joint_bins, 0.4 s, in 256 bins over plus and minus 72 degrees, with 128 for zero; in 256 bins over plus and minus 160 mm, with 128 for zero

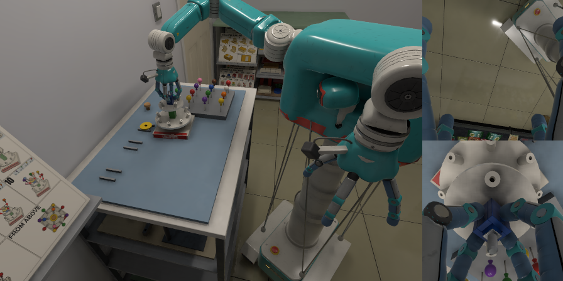R joints 65 112 -77 109 -77 73 -28, 330 -559 1015, 1 -3 -100, -78 -63 1, 23, tips 0 -20 123, 18 0 122, 0 17 123, -18 0 121. L joints 98 49 -69 100 -74 96 -16, 429 129 1125, 0 0 -100, 0 -100 0, 126, tips 0 73 123, 73 0 123, 0 -73 123, -73 0 123. Torso joints 480. Base. Camera 771 155 1473, -52 -57 -64, -72 70 -4

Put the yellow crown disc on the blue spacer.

128 128 128 128 128 128 128 75 128 125 128 132 128 129 128 134 128 123 128 130 128 128 128 128 128 128 128 255 128 128 128 128 128 128 128 128 128 128 128 128 128 128 128 128
